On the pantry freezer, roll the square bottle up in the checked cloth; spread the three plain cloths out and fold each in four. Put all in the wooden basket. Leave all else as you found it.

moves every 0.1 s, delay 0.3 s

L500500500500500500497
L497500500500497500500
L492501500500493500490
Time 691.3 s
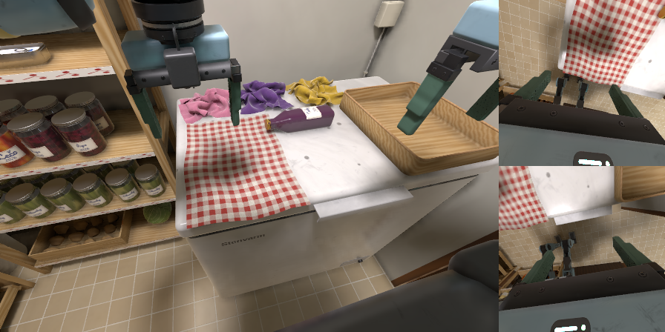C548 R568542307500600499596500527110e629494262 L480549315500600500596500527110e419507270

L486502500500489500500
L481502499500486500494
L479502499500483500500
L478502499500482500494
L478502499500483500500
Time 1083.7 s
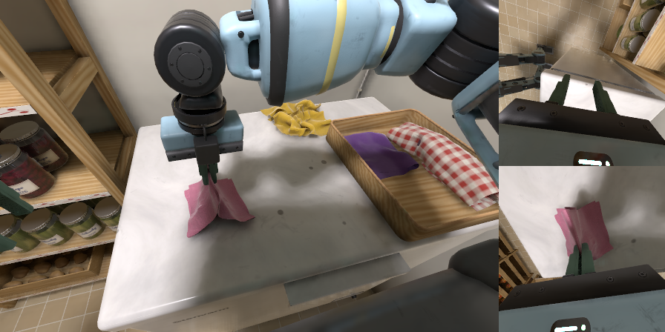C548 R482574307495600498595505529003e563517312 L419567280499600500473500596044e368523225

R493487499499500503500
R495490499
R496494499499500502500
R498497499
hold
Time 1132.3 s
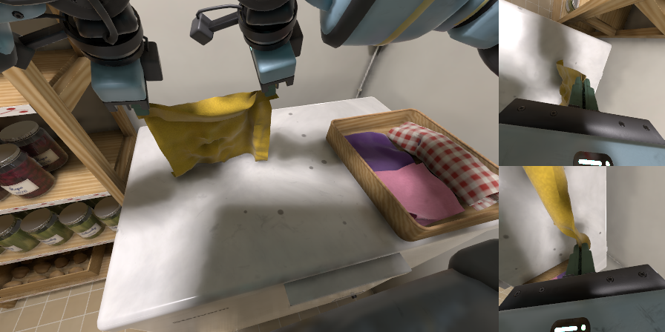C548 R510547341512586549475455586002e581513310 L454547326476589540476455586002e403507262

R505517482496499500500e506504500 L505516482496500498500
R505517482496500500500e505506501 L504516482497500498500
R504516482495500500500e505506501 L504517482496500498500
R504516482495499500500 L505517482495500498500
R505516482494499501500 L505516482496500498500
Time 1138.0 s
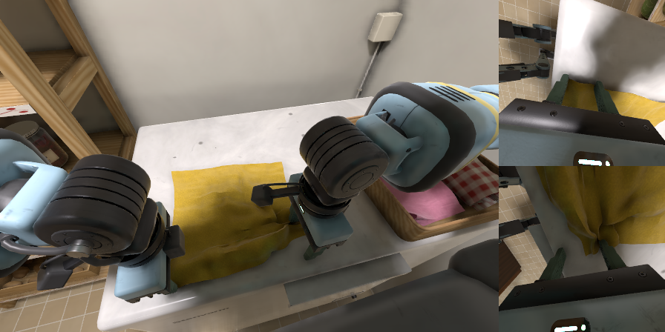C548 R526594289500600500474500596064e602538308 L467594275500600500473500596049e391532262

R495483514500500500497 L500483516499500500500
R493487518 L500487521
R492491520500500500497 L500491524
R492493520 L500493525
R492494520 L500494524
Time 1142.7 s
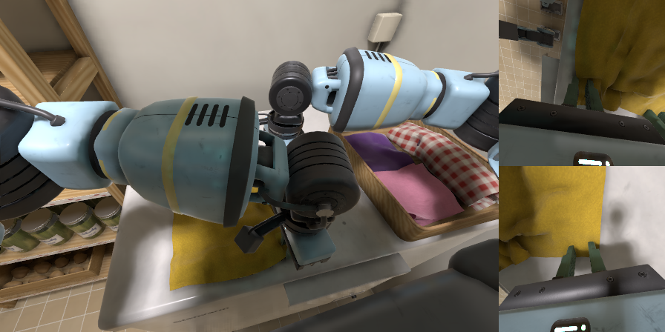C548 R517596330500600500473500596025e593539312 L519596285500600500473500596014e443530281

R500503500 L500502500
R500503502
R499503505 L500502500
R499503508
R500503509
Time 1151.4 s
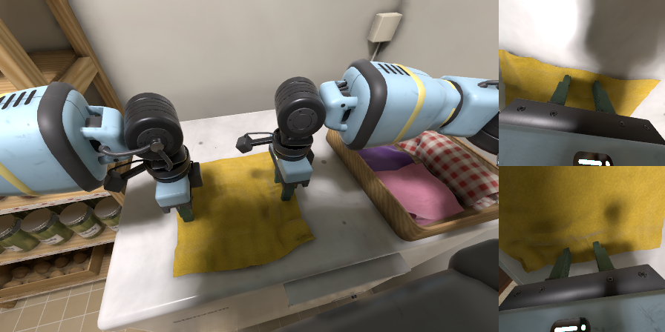C548 R520596317501600500478500598041e596539310 L468596306500600500477500597041e401535269

hold
R501505500499500500495 L500504500499500500495
hold
R501504500
hold
R500504500500500500495 L500504499499500500495
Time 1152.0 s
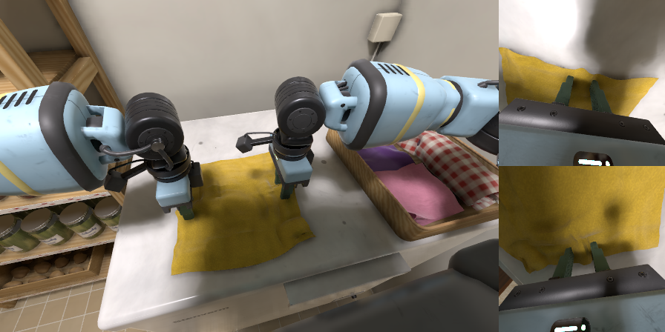C547 R520596317501600500479500598032e597539310 L468596306500600500477500597032e401535270

hold
R501505499
hold
R501504500499500500495 L500504500500500500495
hold
R500504500
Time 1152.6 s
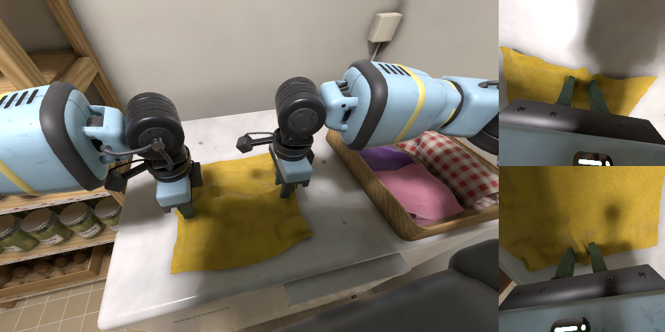C548 R520596317501600500478500598027e597539310 L468596306500600499477501597027e401535270

R500505500
R500505500500500500496 L499504500499500500495
hold
R501504500
R501504500499500500500
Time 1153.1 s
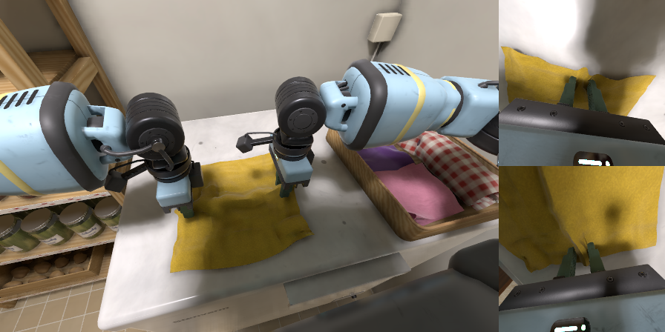C547 R520596317501600500479500598019e597539310 L468596306500600499477500597018e401535270

R500504500499500500495 L500505500500500500495
hold
L499504500
hold
R500505500500500500494 L500504500500500500494
hold
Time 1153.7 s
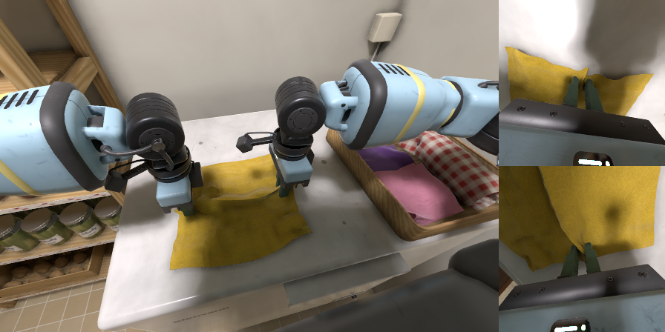C547 R520596317501600500479500598014e597539310 L468596306500600499477500597013e401535270

R501504499499500500497 L499504501499500500497
hold
R500504500499500500497
hold
R500505500 L499505500500500500497
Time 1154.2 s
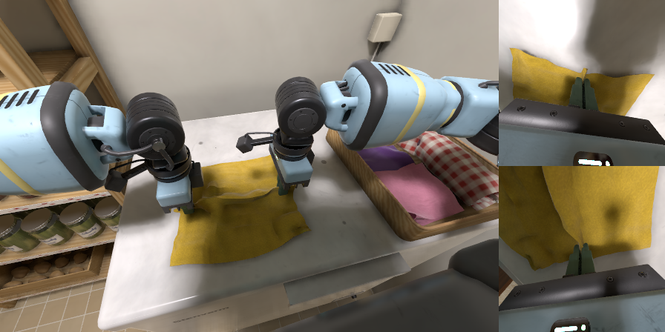C547 R520596317501600500479500598002e597539310 L468596306500600499477501597002e401535270

hold
L499504500
hold
R501504500
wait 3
R500499500501499500500 L499500501501499500500
R501494501501498500500 L499494501
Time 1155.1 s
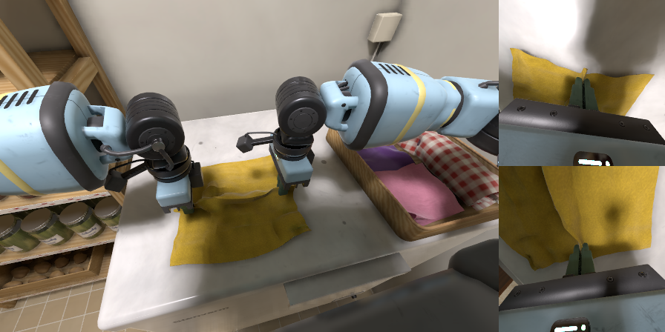C547 R520596317501600499479501598002e597539310 L468596306500600499477501597002e401535270

R500486502502498501500 L499486501502498500500
R500480502503498501500 L499481500503498500500
R500478503503497501500 L499479500503498501500
R500479503502497501500 L499479501503498501500
R499479505503498501500 L499480503503499501500
R498480507503500501500 L499481505503500501500
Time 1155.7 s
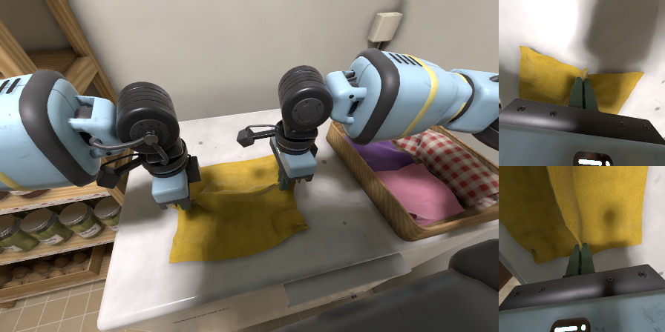C548 R520591318500600503476497597002e597537310 L468591306500600502475498597002e400532268

R497481508503500501500 L498481508503500501500
R497482510503500501500e497489500 L497481510503500500500
R497483512503500500500e496488500 L497482511502500500500e500495499
R497483513503500500500 L497483512503500501500e504490500
R496484514503500501500 L497485513503500501500e505488500
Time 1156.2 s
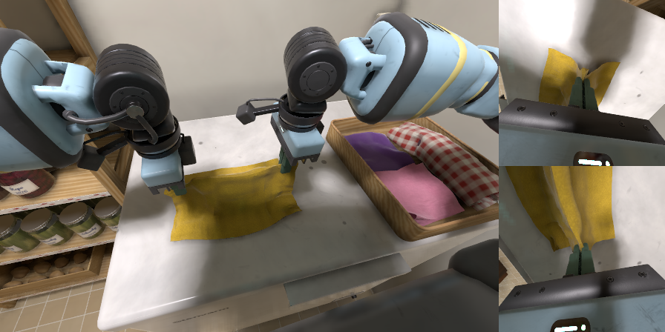C548 R519581320498600507473492596002e598532309 L467581307498600507473492596002e400526268

R496484515503500501500 L497485514503500501500
R496486516503500501500 L496486514503500501500
R495487517504500501500 L495487515504500501500
R495488518504500501500 L495488516504500501500
R496489518503500501500 L495489517503500501500
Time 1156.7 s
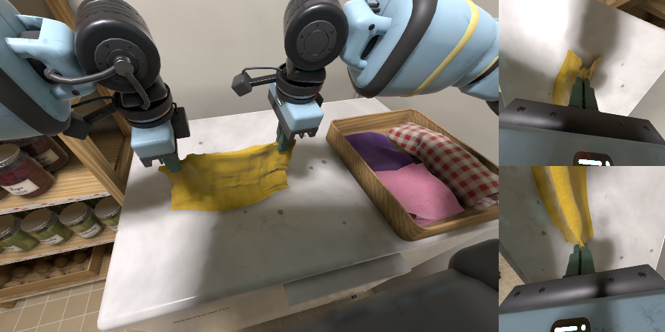C548 R517571327497599513473487595002e595527310 L465571314497599512473487595002e402521267

R496492517503500501500 L496491517503500501500
R496494516503500501500 L496494515503500501500
R497495512 L497496511
R497496508502500500500 L497497508502500500500
R498498505 L499498505
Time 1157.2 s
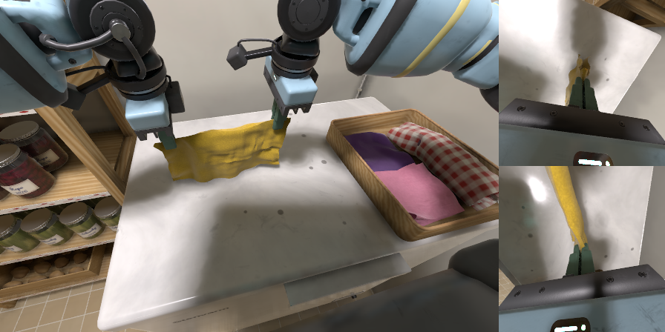C548 R515564337495598518474481595002e592525310 L463564323495598518473481594002e404519268

R500500502
L500500500
hold
hold
hold
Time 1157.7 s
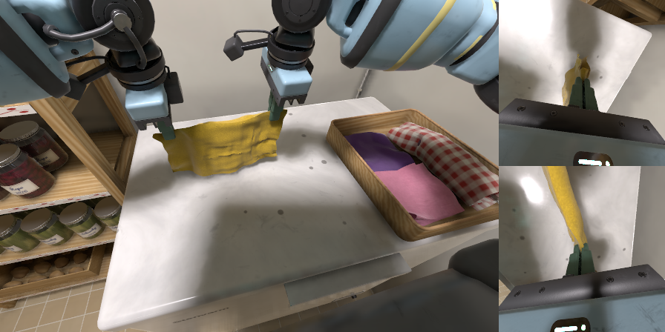C548 R513562342494597522474477594002e590525311 L461563327494597522474478594002e405518268

hold
hold
hold
hold
hold
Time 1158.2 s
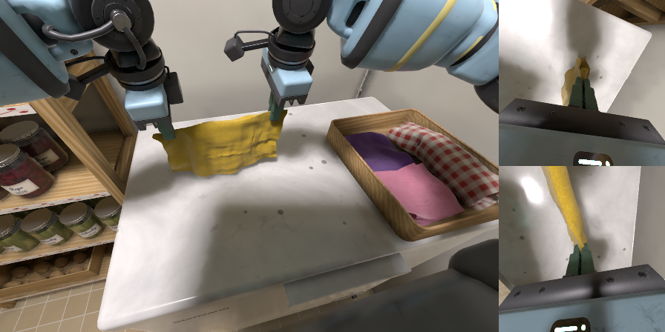C548 R513563342494597522474477594002e590525311 L461563327494597522474478594002e405518268

hold
hold
hold
hold
R501504499501500501500 L499504498501500501500
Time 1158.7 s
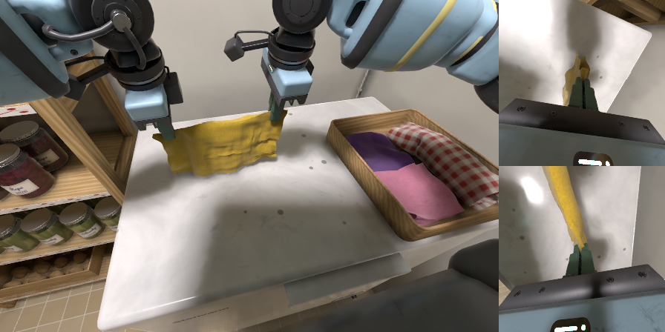C548 R513563342494597522474477594002e590525311 L461563327494597522474478594002e405518268

R502508497503500501500 L499508496503500501500
R503511493504500501500e510502497 L501511492504500501500
R503512490504500501500 L502512489504500501500
R504511488503500501500 L503512487503500501500
R504512487503500501500 L503511487503500501500
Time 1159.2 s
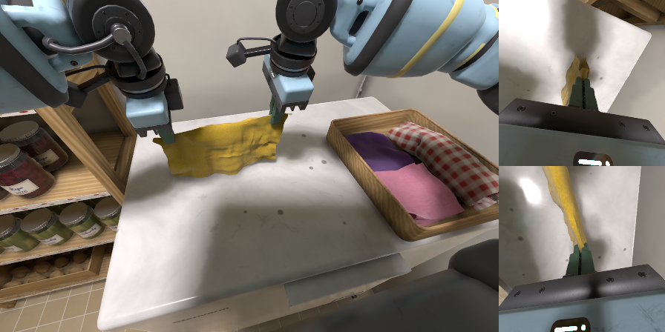C548 R514565341493597525474474593002e592526310 L461565326493597525474475593002e404519268

R504512486 L504511486502500501500
R504511486502500500500 L504511486502500501500
R504511486503500500500 L503511486502500501500
R504511485503500501500 L503511485502500501500e496501498
R504511485 L504511485502500500500e497500498
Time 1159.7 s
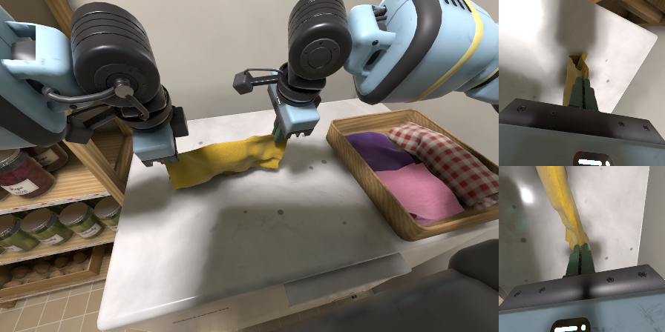C548 R516571334491595530474469592002e597528309 L463571319491595530474469591002e400521266

R504511486502500500500 L504511486502500500500
R503511486502500500500 L503512486502500501500
R503511486 L504511486
R504512486501500500500 L504512485501500500500
R504512486 L504512486
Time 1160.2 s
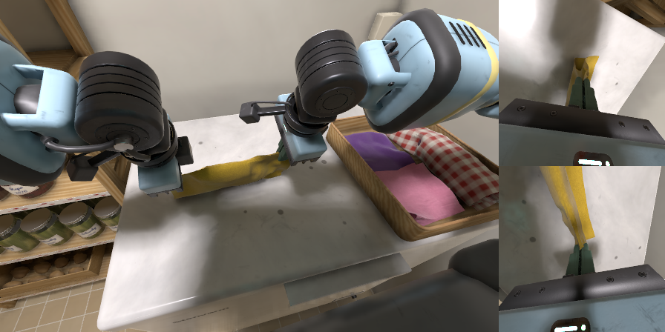C548 R518577326490593535475464590002e601531308 L465577311490594534475465590002e399522265

R504512486501500500500e504504499 L503512486501500500500
R504512487501500501500e503502499 L503512486501500501500e502503503
R504512486 L504512486501500501500
R504512486501500500500 L505511487
R504514486 L503514485
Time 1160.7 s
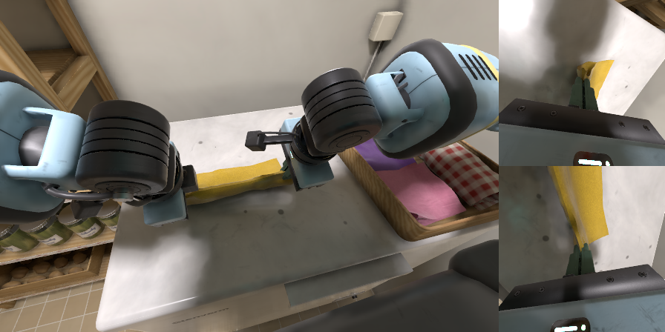C548 R520583318490593536475462589002e603533307 L467583304490593536475463589002e399524266

R503512486 L503511486
R503511487 L503510487
R503509489 L503510488
R503507491 L503508491
R502506493 L502505494
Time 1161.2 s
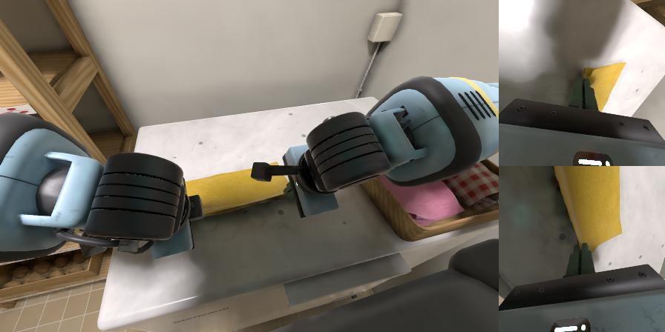C548 R522591310489592537475461589002e604537307 L470591296489592537475461589002e400527267

L501502497
hold
hold
R501499498497501499515 L501499498498501499515
R501498496495501499500 L501498496496501498500
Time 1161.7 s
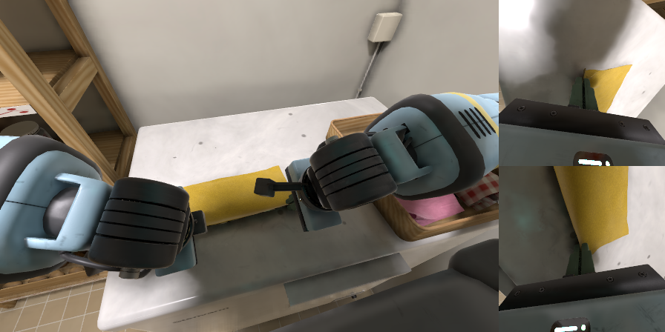C548 R523594307489592537475461589002e604539307 L471594292489592537475462589002e401529269

R500498497497500499500
R501499499498500499506 L501500498498500499506
R502499495496500499500 L502499495496500499500
R502498491494500499500 L502498491494500498500
R503496488493500498500 L503497488493500498500
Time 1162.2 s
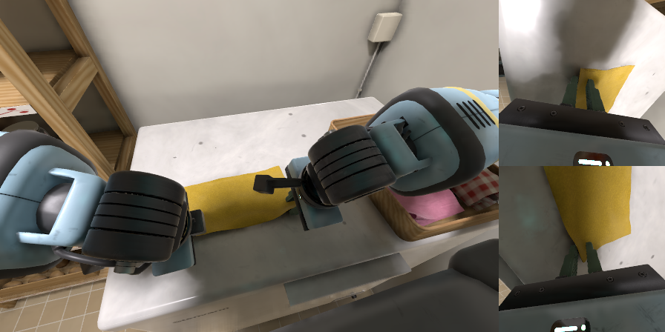C548 R524593305491594533475466591023e604538307 L471593291491594533475465591023e400529268

R503496487492500498503 L503496487492500498503
R503495489492500498500 L503495489492500498500e499496499
R502494492492500498500 L502494492492500498500
R501491495493500498500 L501491496493500499500
R500488498494500498503 L500488498494500499503
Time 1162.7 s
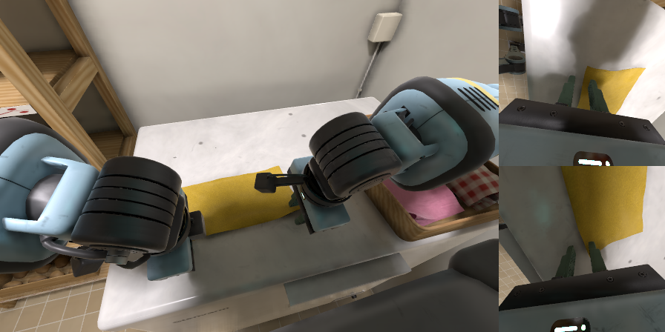C548 R525592301494597523474477594026e604537307 L472592286494597523474476594026e399530268

R500486499495500499500e500489499 L500487499495500499500
R500487499495499499500 L500487499495500498500
R500487499496500499500 L501487499496500498500
R500489499496500499500 L500489499496500499500
R500492500 L500492500
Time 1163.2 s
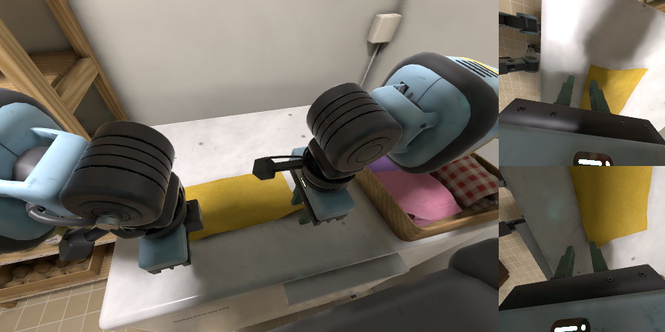C548 R526587298497599510474490596029e604535307 L473587284497599510474490596029e398529267

hold
R500500500
hold
R500500500500501500503 L499500500500500500503
R497499501499504500500 L494498499
R494498503499508500504 L488495499
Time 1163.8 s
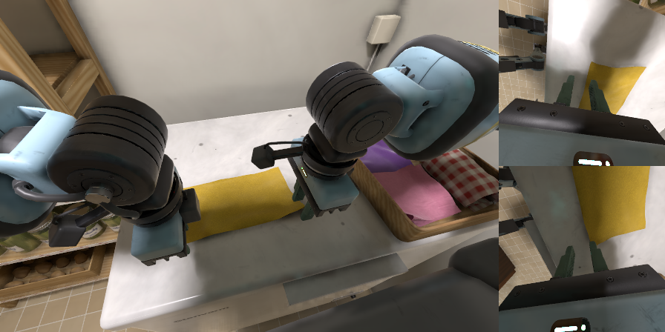C548 R526583298499600505473495596029e603533307 L473583283499600505474494596029e398527266

R491497505499513500500 L481493499499500500500
R489496506499516500504 L477492498498500500503
R488496506499517500500 L477491498
R488497506498518500503 L477491498499500500500
R488498506498518500500 L476492497498499500500
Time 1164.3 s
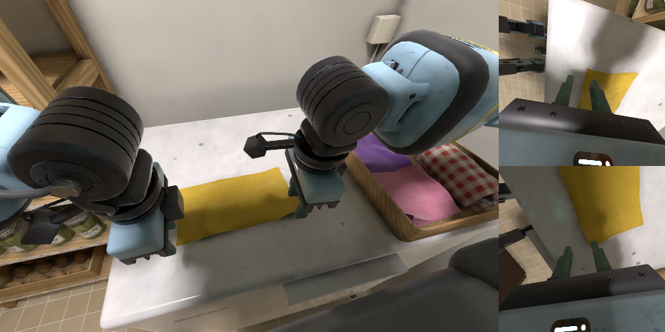C548 R523582300499600504489496599040e601532308 L467581283499600504474495596035e394526263

R488499506499518500504 L477492497498499500503
R487499505499517500500 L477491498
R487499505499517500504e488496503 L477491498499500500503e485497481
R487500505499518501500e489495503 L478492497498500500500e486498482
R487500505499518501504 L478493497499500500503e487500482
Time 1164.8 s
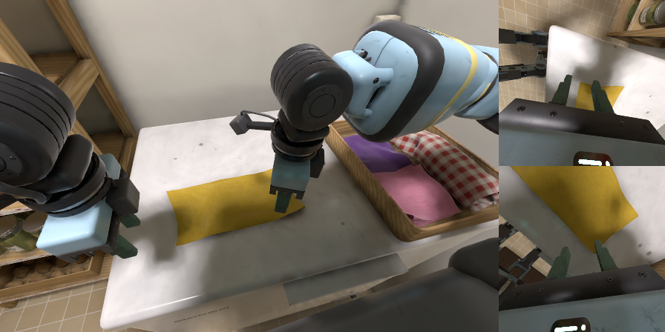C548 R516581303500600502523498597047e594531311 L454576281500600502473498596038e384526253

R486501506499517500500 L478493497e489498482
R486501505499517500503 L478493497500500500504
R486503505500518500500 L478493497
R486504505500518500504 L479494496499500501504
R485504505500517500500 L479494497
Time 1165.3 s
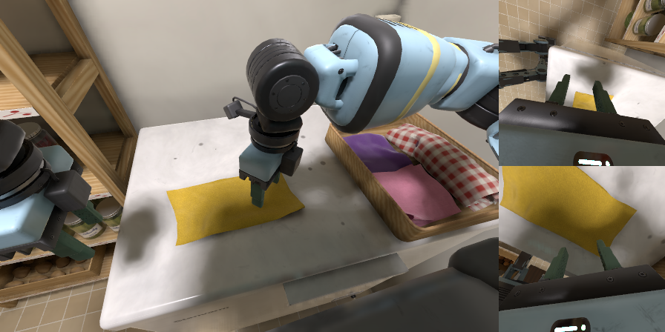C548 R509581306500600500551500586055e587530313 L443572280500600500473500596044e376525243

R485505505500517500504 L479493497500500500504
R485507504500518500500 L479493496
R485507504500518500503 L480494496
R486507504500516500500 L482495497
R487506504500514500500 L484496498500500500504
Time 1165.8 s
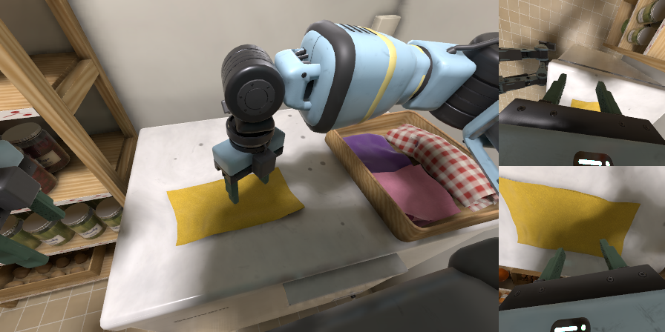C548 R500583308500600500579500562066e579530314 L430568278500600500473500596056e370527233

R490505503500511501500e492500501 L488497498
R493504502500508501500e494498500 L491498498e498498492
L495498499e500495496
L499498500
hold
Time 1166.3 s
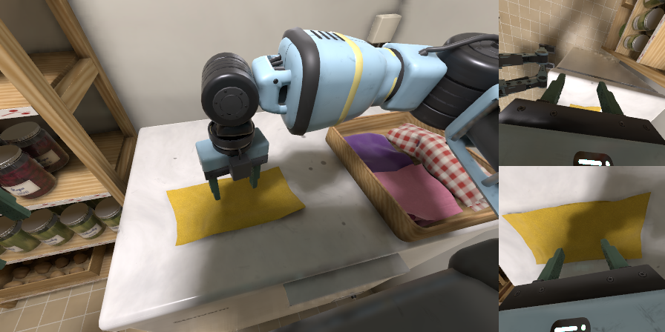C548 R494586310500600500592500538069e572530315 L421565276500600500473500596060e367527225

R500500500
R499501500
R499506500500501499500
R500511500500502499500
R500514500500502499500
R499515499500502499500
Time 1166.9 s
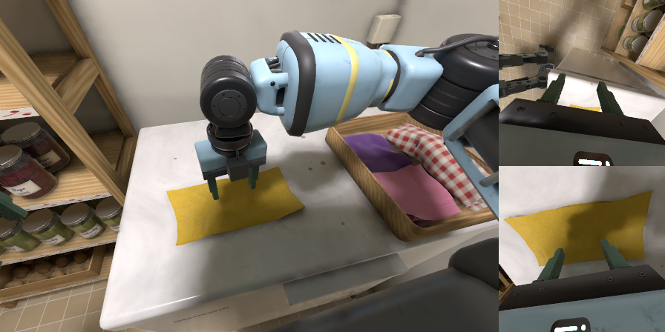C548 R493587310500600500593500537069e571531315 L420565276500600500473500596060e366527224

R499514499500502500500
R499513500500502500500
R500508500
hold
hold
